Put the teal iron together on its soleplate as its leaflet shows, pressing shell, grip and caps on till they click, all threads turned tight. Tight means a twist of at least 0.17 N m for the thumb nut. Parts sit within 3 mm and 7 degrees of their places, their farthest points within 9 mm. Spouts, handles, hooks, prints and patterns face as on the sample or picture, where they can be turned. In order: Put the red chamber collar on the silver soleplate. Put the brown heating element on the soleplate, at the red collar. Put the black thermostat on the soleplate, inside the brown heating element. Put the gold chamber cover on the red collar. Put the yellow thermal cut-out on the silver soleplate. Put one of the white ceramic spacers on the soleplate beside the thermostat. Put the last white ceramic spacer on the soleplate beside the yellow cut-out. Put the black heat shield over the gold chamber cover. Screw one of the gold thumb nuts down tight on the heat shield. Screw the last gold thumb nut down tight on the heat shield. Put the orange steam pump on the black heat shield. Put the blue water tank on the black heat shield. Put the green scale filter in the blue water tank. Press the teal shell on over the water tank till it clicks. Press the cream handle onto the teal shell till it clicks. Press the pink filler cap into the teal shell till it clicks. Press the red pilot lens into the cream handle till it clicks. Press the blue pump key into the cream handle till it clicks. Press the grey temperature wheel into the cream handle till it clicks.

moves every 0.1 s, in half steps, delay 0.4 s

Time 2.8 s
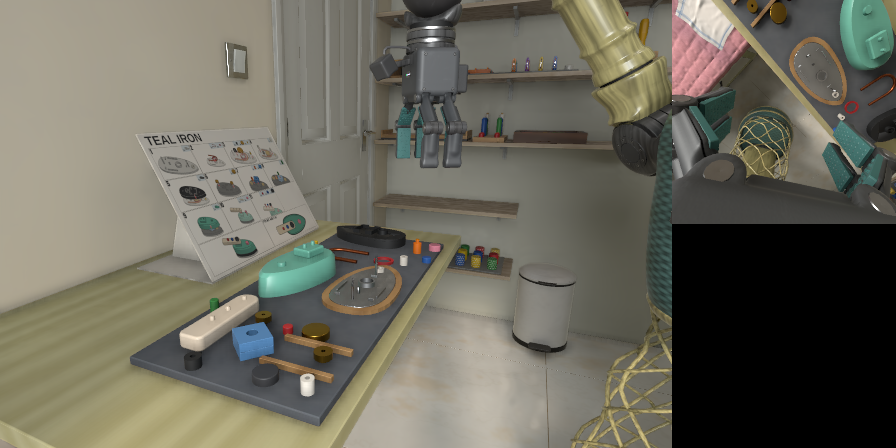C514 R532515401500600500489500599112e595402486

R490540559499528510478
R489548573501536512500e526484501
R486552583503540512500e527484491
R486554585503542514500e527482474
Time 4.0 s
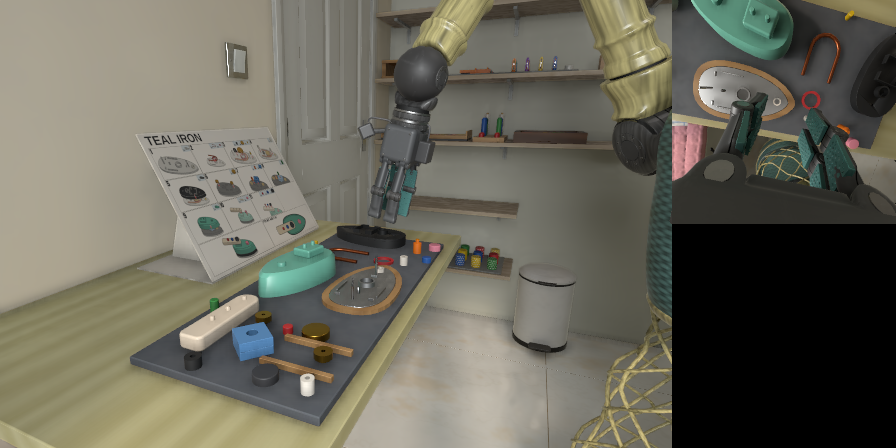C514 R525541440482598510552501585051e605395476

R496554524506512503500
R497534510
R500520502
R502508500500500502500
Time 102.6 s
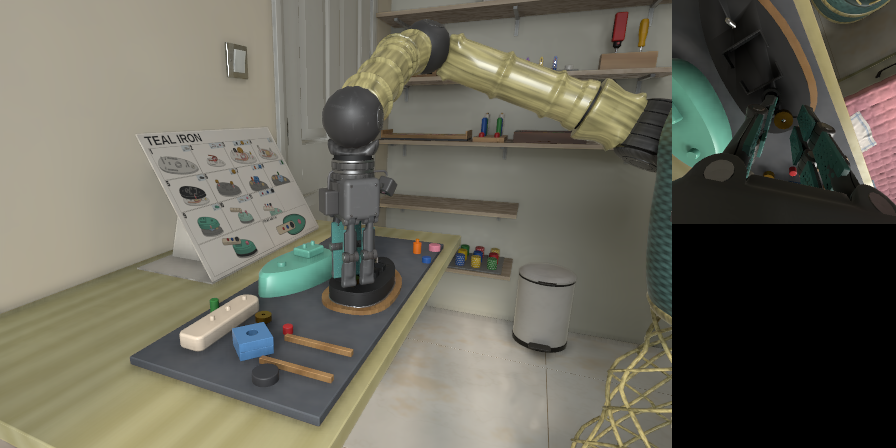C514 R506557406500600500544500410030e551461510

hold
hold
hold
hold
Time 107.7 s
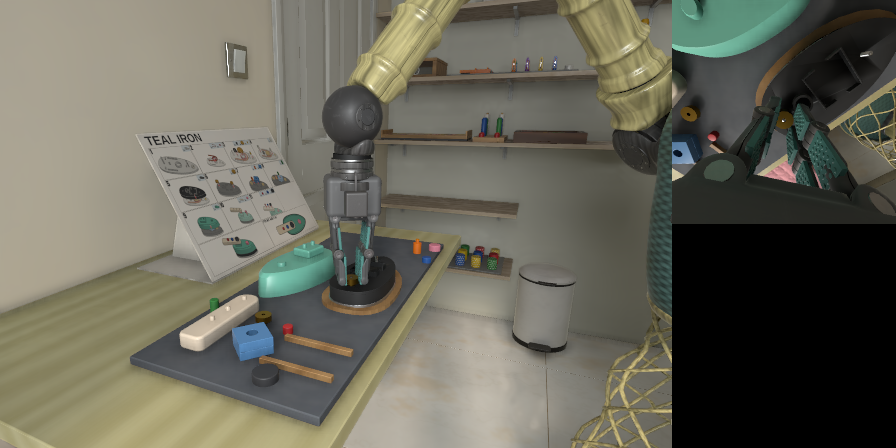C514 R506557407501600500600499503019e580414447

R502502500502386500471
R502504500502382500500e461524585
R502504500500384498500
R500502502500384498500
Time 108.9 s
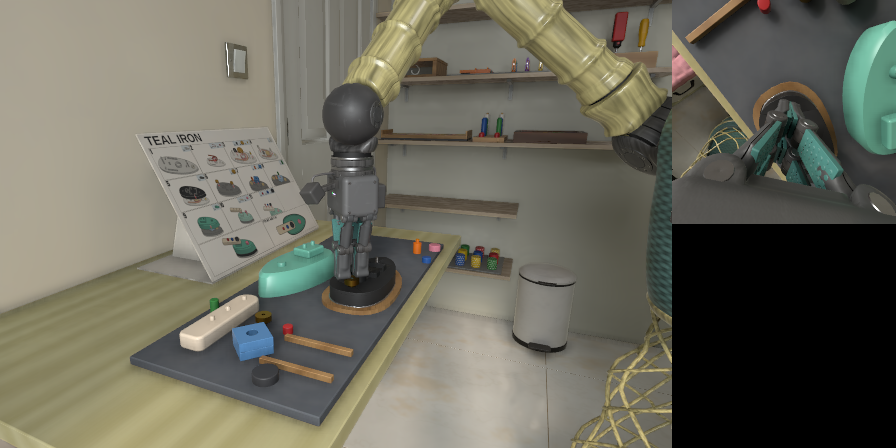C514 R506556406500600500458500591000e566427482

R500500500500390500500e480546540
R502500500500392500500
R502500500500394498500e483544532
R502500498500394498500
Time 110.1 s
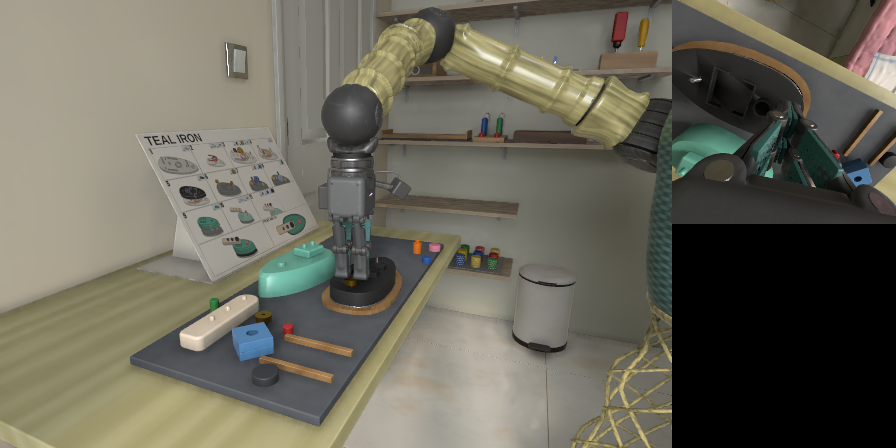C514 R506556406500600500469500405000e553456508

R502500500500414500500e493528511
R500500500498432500500
R500500500498464500500
R500500500500490500500
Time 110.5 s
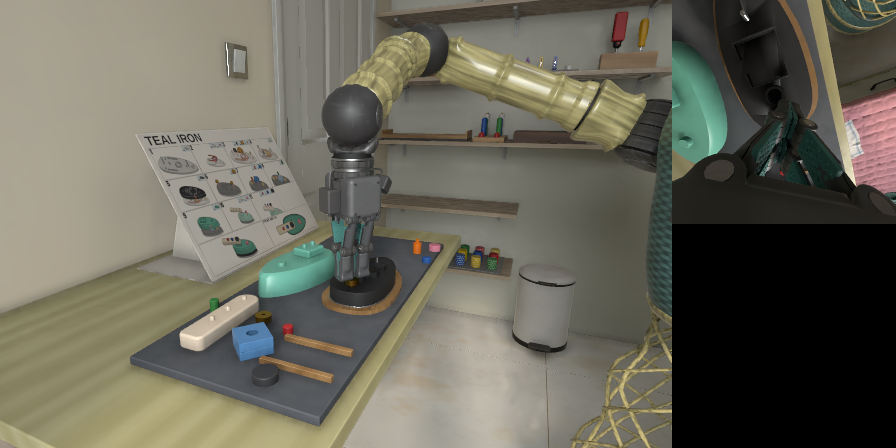C514 R506556406500600500547500412000e551463511

hold
hold
R502516500500506500500
R502530500500514500500
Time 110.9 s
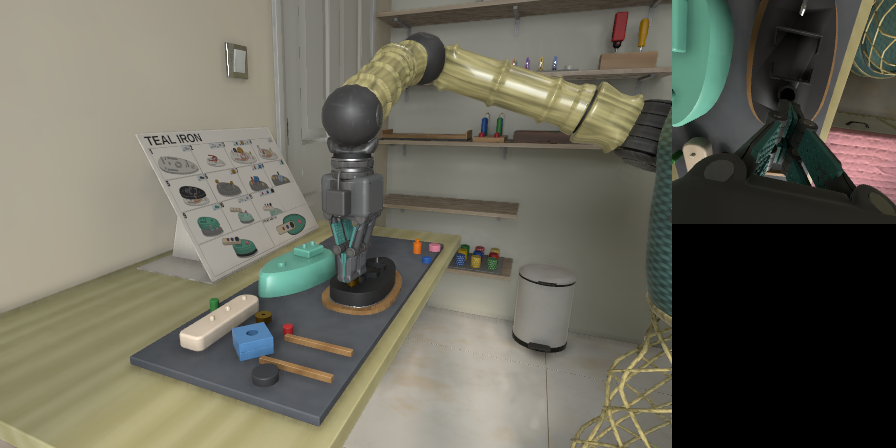C514 R506556407500600500584500445000e550467513

R502530500500536498500
R502532500500560498500e497500490
R502532500502582498500e499496490
R502530500500598498500e499490486
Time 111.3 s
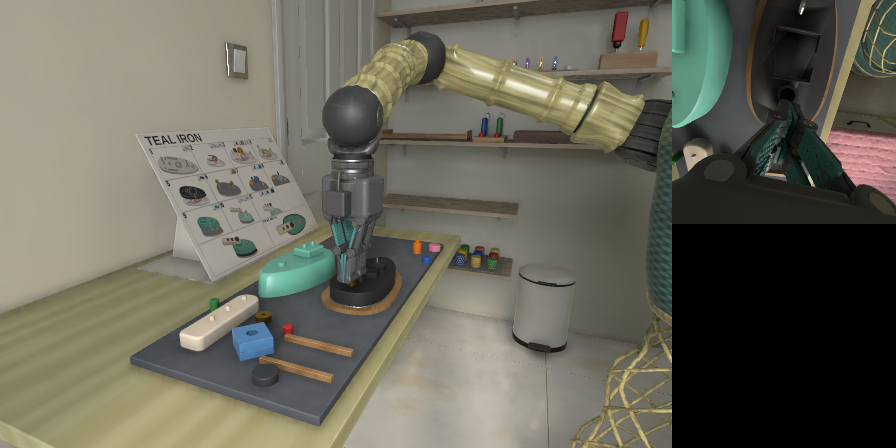C514 R506556406499600500582500443000e550467513

R502530500500606498500e502484484
R502530500500608498500e502482482
R502530500500606498500e502480480
R502530500500606498500e504476478
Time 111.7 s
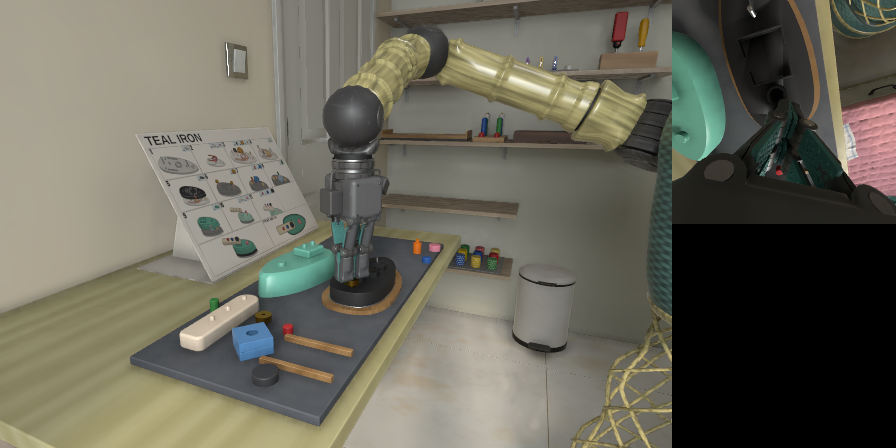C514 R506556406499600500553500415000e550464511

R502530500502608498500e504476476
R502530500502608498500e505476474
R502530500500606498500e505474472
R502530500500606498500e507472471
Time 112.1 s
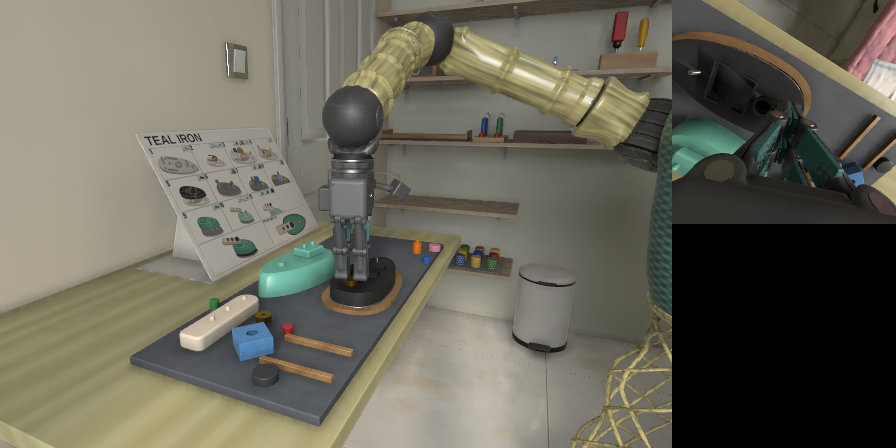C514 R506557406499600499467499406000e552458509

R502530500500608498500e507470467
R502528500500610498500e510468463
R502528500500612498500e510466457
R500528500502612500500e513464453
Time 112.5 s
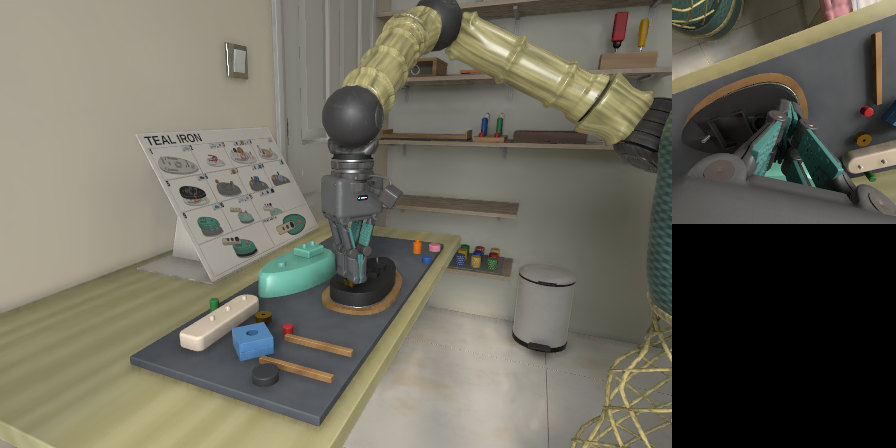C514 R506557406499600500409499458000e555450504

R500528500502612500500e513464449
R500528500500614500500e515464445
R500528500500616500500e518460437
R500526500500616500500e521460430
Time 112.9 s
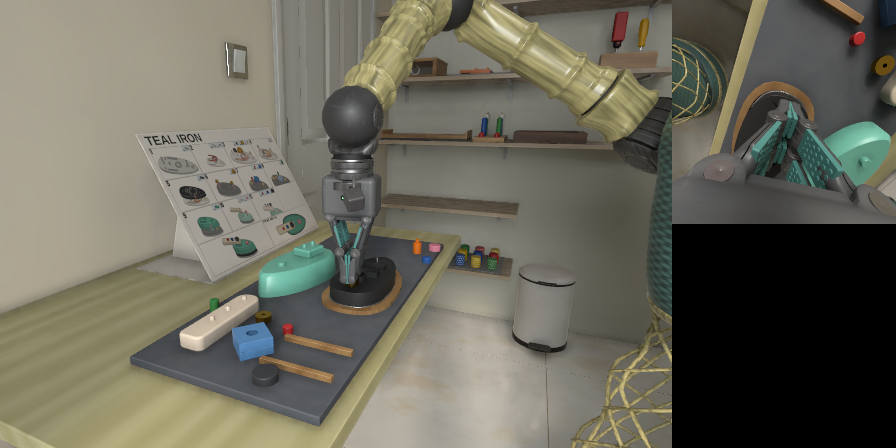C514 R506557406500600500408500539000e558441497

R498526500500618500500e524462424
R498526500500618500500e524466420
R498526498500618500500e526468416
R496526498500618500500e527472410
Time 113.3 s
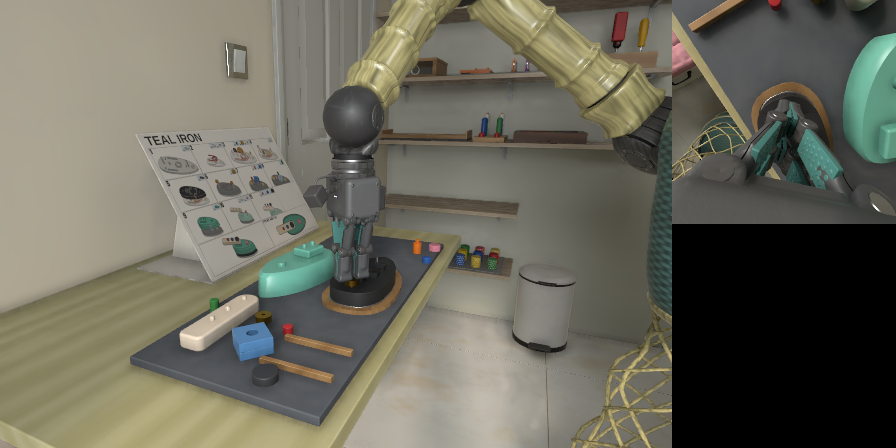C514 R506557406500600500469500595000e563431486

R496526500500618500500e527476408
R496524500500618502500e527482408
R496524500500616502500e529488408
R494524499500600502500e524496418
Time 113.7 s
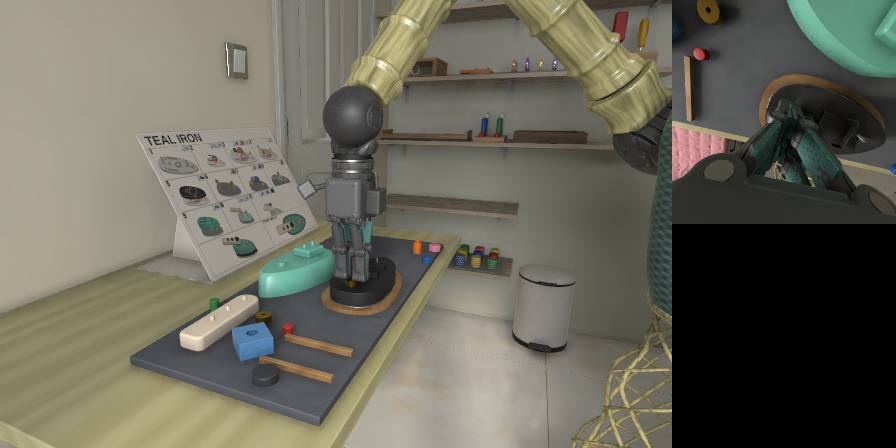C514 R506557406500600500554500584000e570422471

R494522499500580502500e517500431
R494512499500548502500e512498457
R494498499e510496485
R494494499500482502500e499498514
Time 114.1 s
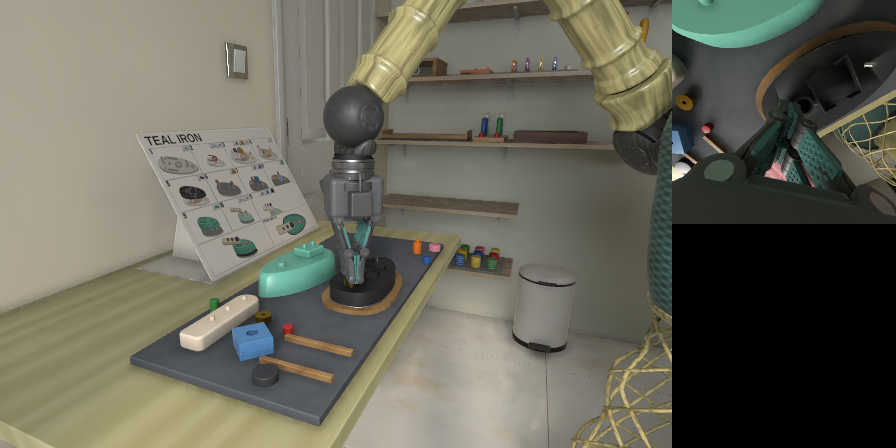C514 R507557406500600500599500514000e577416453

R500492500500450500500
R502496502502420500500
R500500500500396500500e468514577
R500502498500386500500e461522591
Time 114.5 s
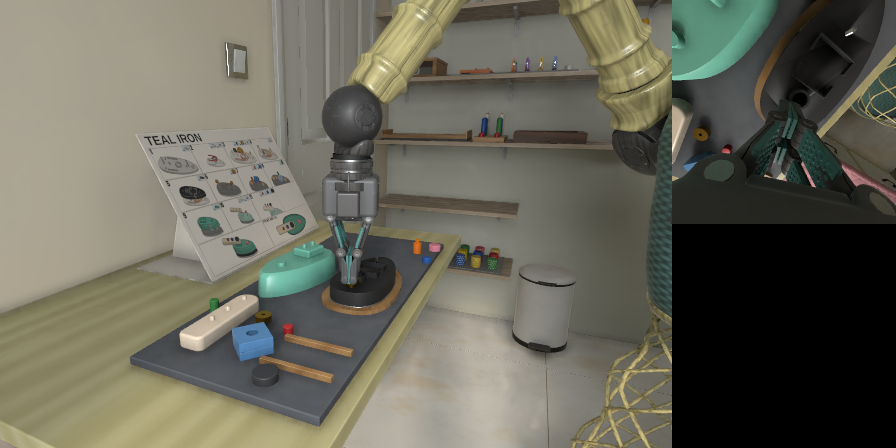C514 R506557406500600500599500485000e581414445

R502502502500384500500
R502500500500384500500e464534583
R502502498500384500500
R500502500500384500500e464544575
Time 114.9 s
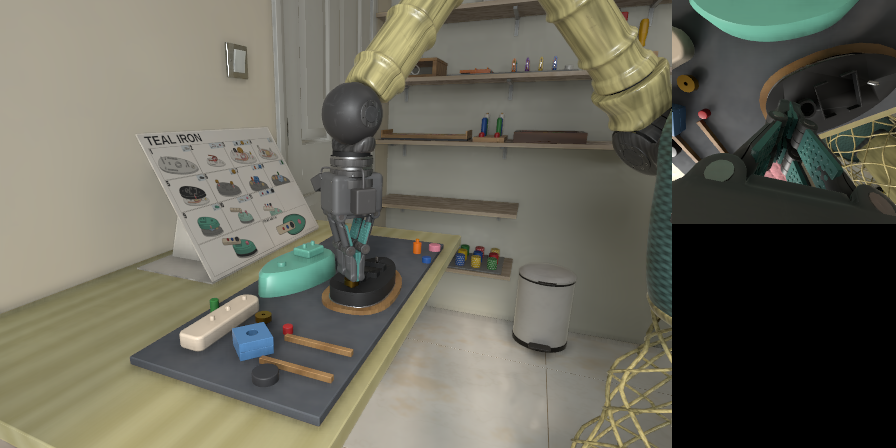C514 R506556406500600500591500541000e577416457

R500502500500384500500
R500502500500384500500e467548565
R502502498500384500500
R502502500500386498500e472550556
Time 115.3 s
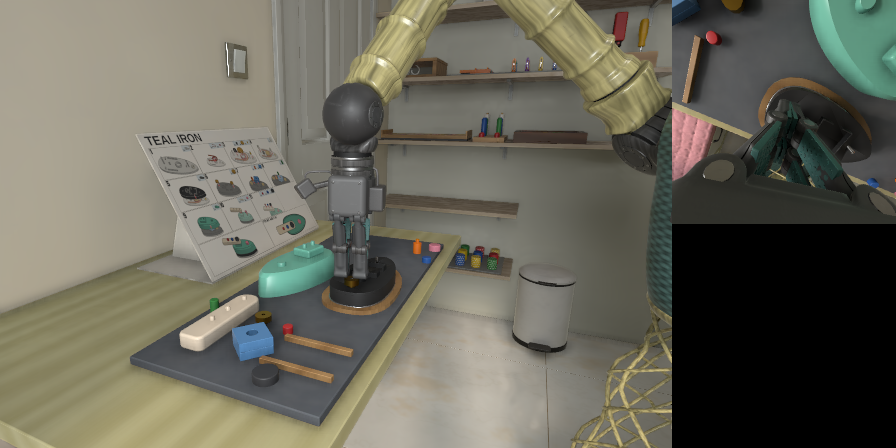C514 R506556406500600500525500597000e569423475

R502502500500388498500
R500502500500388500500e477550546
R502500498500388500500
R502500498500390500500e482546536
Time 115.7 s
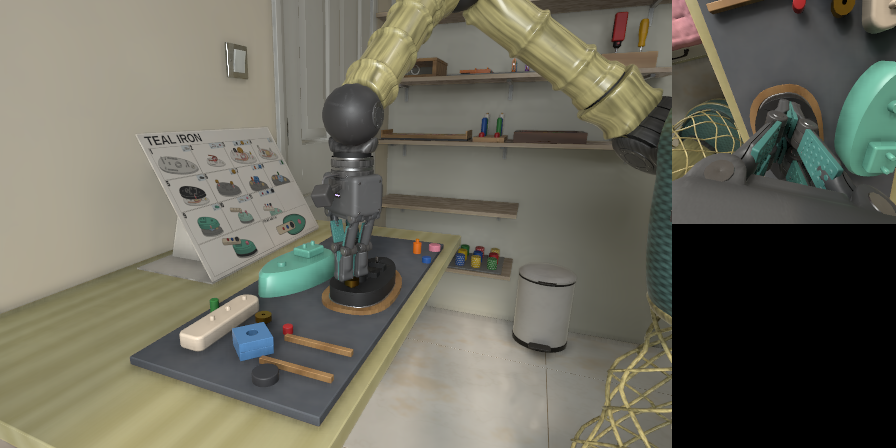C514 R506556406500600500432500574000e562433489

R500502498500392500500
R500502500500394500500e485542529
R502500500498394500500
R502502500500394500500e487538525
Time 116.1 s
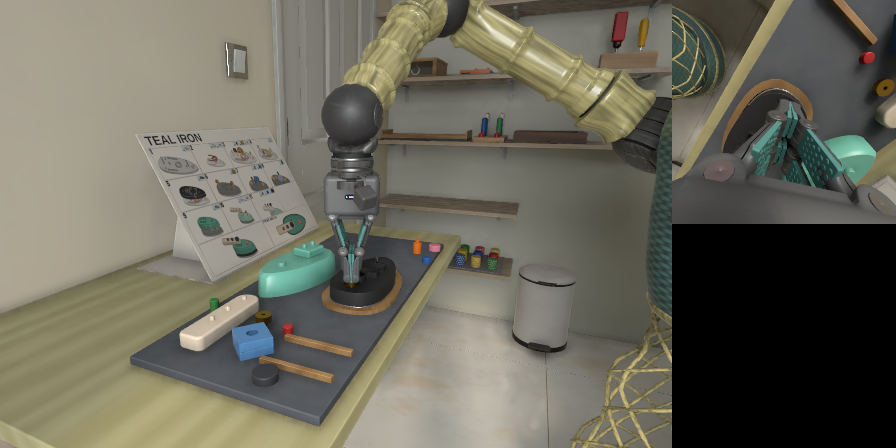C514 R506556406500600500400500498000e557443499

R500502500500394500500
R500502498500394500500e488536515
R502500498500396500500
R502500500500398500500e492532517
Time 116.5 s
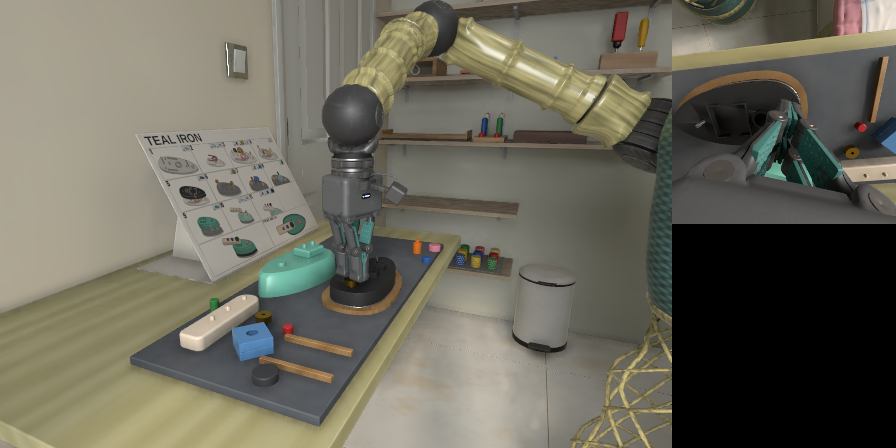C514 R506556407500600500433500426000e554452506

R502500500500398498500
R500502498498398498500e492532515
R500500498498406500500
R500500500500420500500e495522510
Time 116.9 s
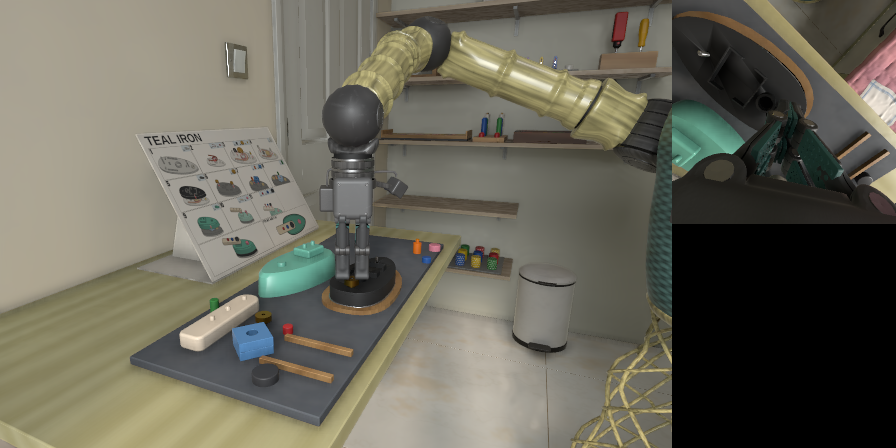C514 R506556406499600500507500400000e552460510

R500498498500442500500
R500502498500472500500
hold
hold
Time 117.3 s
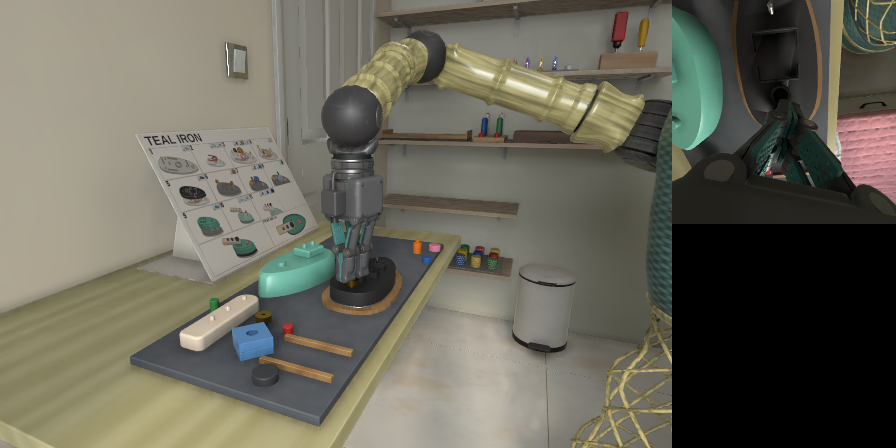C514 R506556406500600500572500430000e550466513

R502498500500500500500
R500506500500502500500
R500522500500508500500
R500530500500522500500
R500532500500546500500e496506496
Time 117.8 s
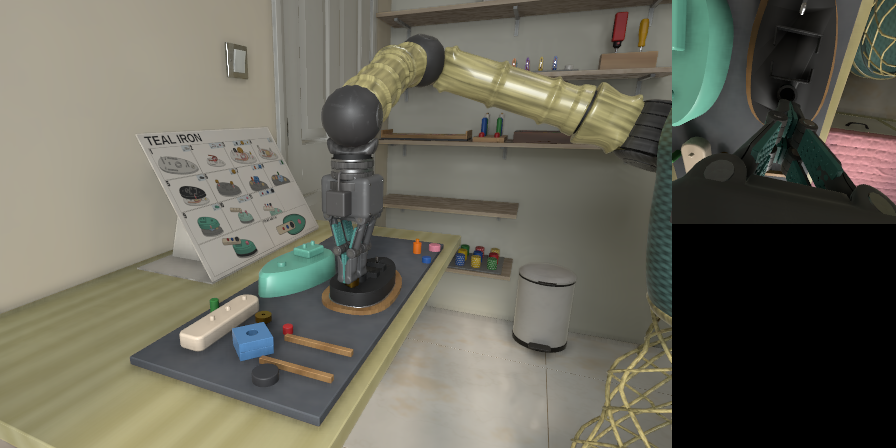C514 R506556406500600500584500445000e550468513

R500532500500570498500e497502492
R500532500500590498500e499492488
R500530500502602498500e501486486
R500530502502606498500e501484486
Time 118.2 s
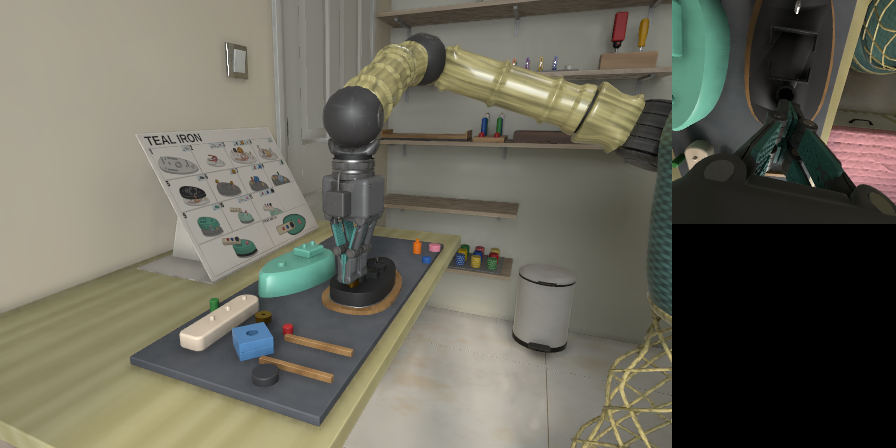C514 R506557406499600500579500439000e550468513

R500530502500606498500e502482484
R500530502500608498500e504480482
R502530502502608498500e504480480
R502530502502606498500e504478478
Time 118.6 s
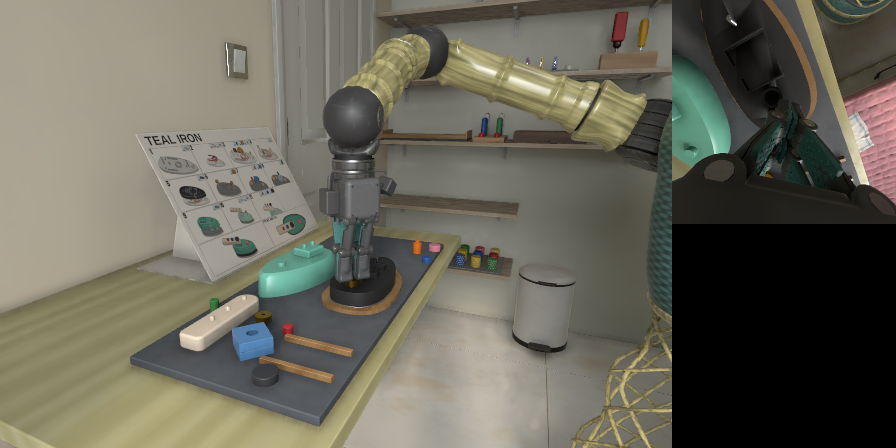C514 R506557406499600500528500404000e551464511

R502530502500606498500e504476478
R502530502500608498500e505474474
R502530502500608498500e507472475
R502530502500608498500e507472471
